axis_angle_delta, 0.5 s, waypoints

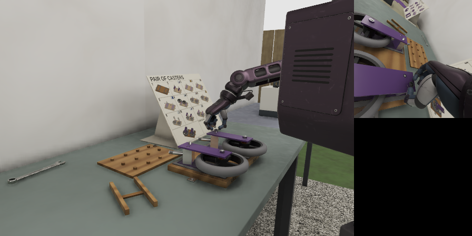R 501 -48 79, 0 0 -100, 11 99 0, 11, tips 15 23 90, 15 56 92, 5 37 62, -9 34 55, -18 32 50. Base. Camera -223 436 307, 89 -41 -21, -41 -91 1

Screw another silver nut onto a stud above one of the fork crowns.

position: -0.3 0.2 0.0; rotation: 0.01 0.00 1.00 50.5; thumb: 0.0 0.0 0.0; index: 0.0 0.0 0.0; middle: 0.0 0.0 0.1; ring: 0.0 0.0 0.0; little: 0.0 0.0 0.0
base: 0.0 0.0 0.0
